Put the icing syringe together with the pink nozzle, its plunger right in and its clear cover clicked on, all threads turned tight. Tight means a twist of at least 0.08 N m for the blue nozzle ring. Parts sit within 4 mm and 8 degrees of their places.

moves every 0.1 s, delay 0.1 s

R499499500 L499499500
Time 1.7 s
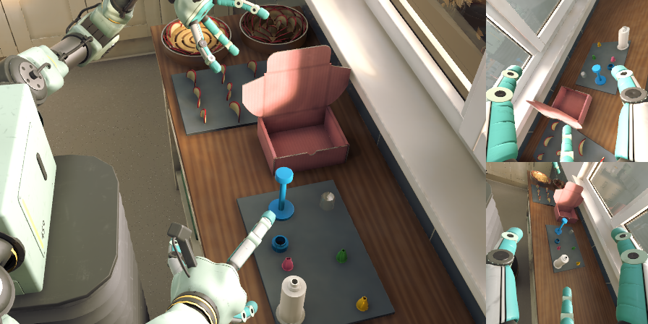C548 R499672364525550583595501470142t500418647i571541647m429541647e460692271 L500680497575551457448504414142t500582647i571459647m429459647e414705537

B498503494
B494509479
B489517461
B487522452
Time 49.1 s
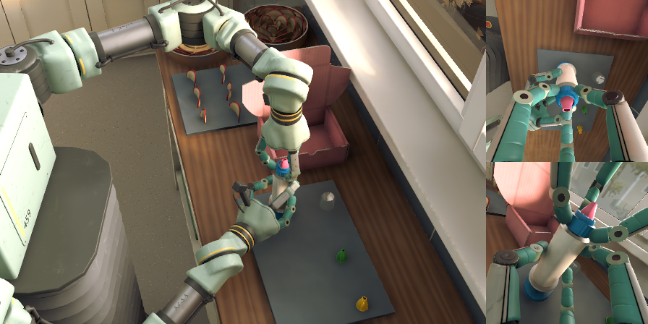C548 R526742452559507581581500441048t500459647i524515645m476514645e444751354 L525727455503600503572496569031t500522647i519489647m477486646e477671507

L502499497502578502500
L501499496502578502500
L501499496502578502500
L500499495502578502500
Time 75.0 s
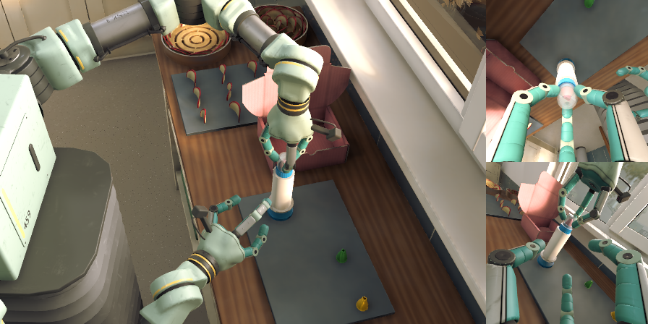C548 R509730427559506581581500441076t500454647i540523647m461523647e431756332 L525722455497600499507499400026t500521646i518489645m482490646e477656505

L499499499t500503500i502499500m498499500
L499493499t500503500i503499500m497499500
L498486499t500508500i507496500m493496500
L497475499500501498500t500509501i508495501m491495500
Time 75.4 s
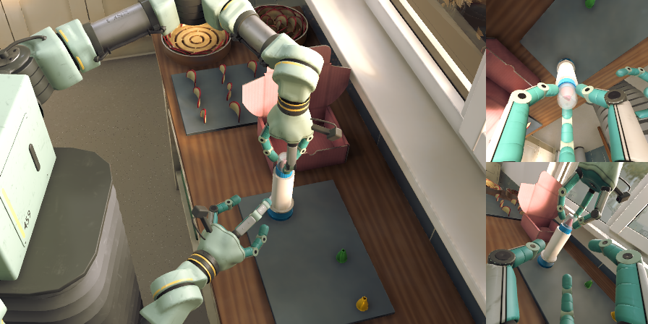C548 R509731428559506581581500441076t500454647i540523647m461523647e431756332 L525722455496600499509499400032t500524646i520488646m479488646e477656505

L494468500500501495500t500507500i507496501m493496500
L486465500500501489500
L478466501500501483500m499499500
L470469501499501479500t500501500
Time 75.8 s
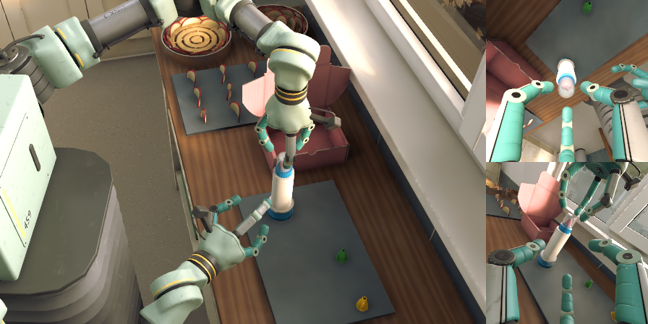C548 R509731427559506581581500441076t500454647i540523647m461523647e431756332 L524714455501600499508499400049t500533646i528484646m471484646e475651506

L466472501499501477500e472495535
L464475501499500477500
L464478501499500478500
L470483500499500482500
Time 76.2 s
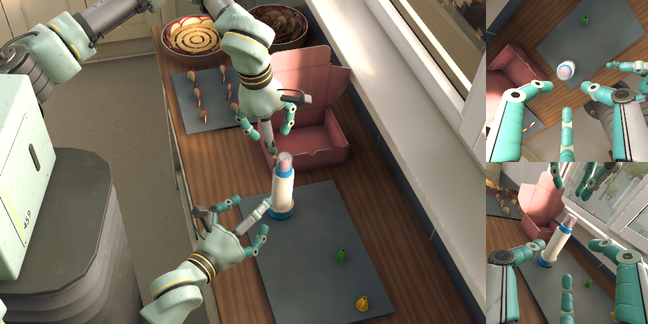C548 R509730428558506581581500441076t500454647i540523647m461523647e431756332 L515705456523597498507497400050t500533646i528483647m471484646e466649517

L478489500499500487500
L487493500
L493496500500500496500
hold
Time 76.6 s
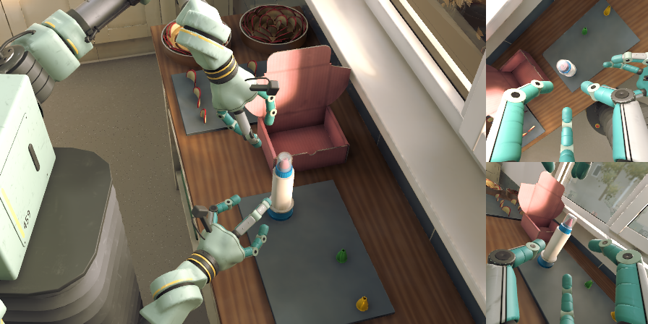C548 R509730428558506581581500441076t500454647i540523647m461523647e431756332 L508701456539592497506494400050t500534646i528483647m471484646e460648523

hold
L498499499
hold
hold
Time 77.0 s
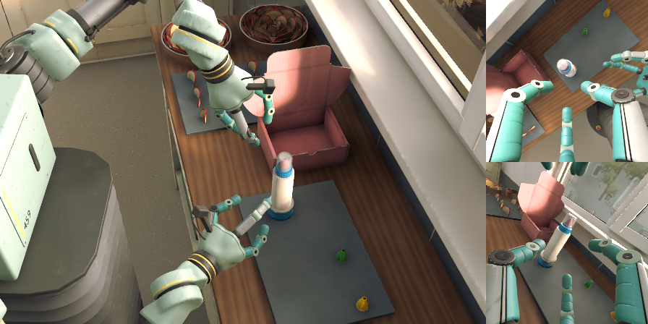C548 R509731428559506581581500441076t500454647i540523647m461523647e431756332 L508701456541591497506494400050t500534646i528483647m471484646e460648524

hold
hold
hold
hold
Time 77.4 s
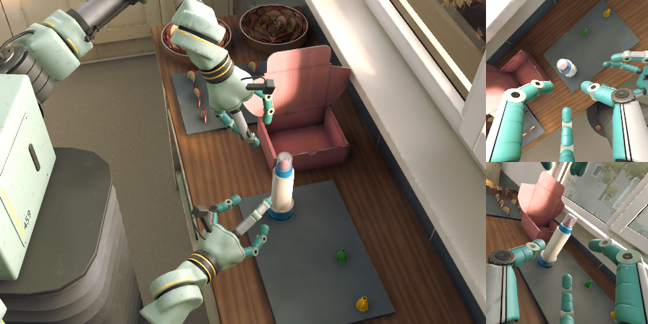C548 R509731428559506581581500441076t500454647i540523647m461523647e431756332 L508701456541591497506494400050t500534646i528483647m471484646e460648524

hold
hold
hold
hold
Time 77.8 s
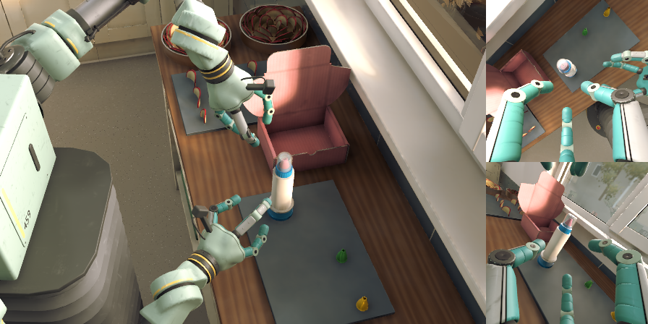C548 R509731428559506581581500441076t500454647i540523647m461523647e431756332 L508701456541591497506494400050t500534646i528483647m471484646e460648524

done
